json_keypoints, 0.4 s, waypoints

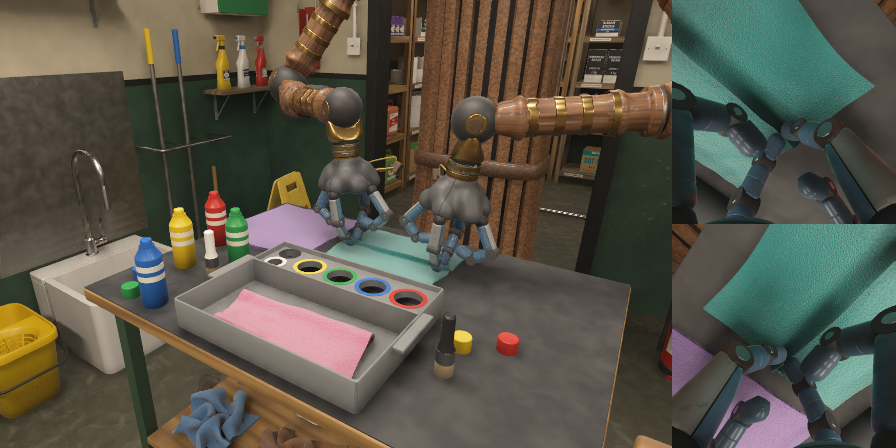R 422 -101 20, 1 12 -99, 100 -5 1, 2, tips 0 -9 178, 34 0 132, 0 12 179, -34 0 132. L 432 109 20, 2 -13 -99, -100 6 -3, 2, tips 0 9 178, 35 0 132, 0 -12 179, -34 0 132. Base. Camera 1231 398 428, -77 -52 -37, -56 83 0
{"right": {"points": [420.5, -115.8, 139.4, 411.0, -100.7, 20.2, 433.2, -101.7, 20.4], "thumb": [0.0, -9.4, 178.1], "index": [34.0, 0.1, 132.2], "middle": [-0.1, 12.4, 179.0], "ring": [-34.1, 0.0, 132.2]}, "left": {"points": [429.4, 124.4, 138.8, 421.1, 109.9, 19.4, 442.7, 108.7, 20.0], "thumb": [0.0, 9.2, 178.2], "index": [34.5, -0.2, 132.1], "middle": [-0.3, -12.0, 178.6], "ring": [-34.0, -0.3, 132.2]}, "base": [0.0, 0.0, 0.000]}

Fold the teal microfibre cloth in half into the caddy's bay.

{"right": {"points": [420.8, -116.4, 151.2, 412.3, -101.3, 32.0, 432.3, -102.3, 32.2], "thumb": [0.0, -3.6, 174.4], "index": [33.1, -0.2, 133.6], "middle": [-0.1, 5.8, 175.7], "ring": [-34.2, 0.1, 132.9]}, "left": {"points": [429.6, 125.1, 150.7, 421.8, 110.2, 31.4, 442.2, 109.2, 32.0], "thumb": [0.0, 3.5, 174.9], "index": [34.7, -0.2, 132.0], "middle": [-0.3, -5.9, 175.8], "ring": [-34.0, -0.2, 132.8]}, "base": [-0.1, 0.0, 0.000]}
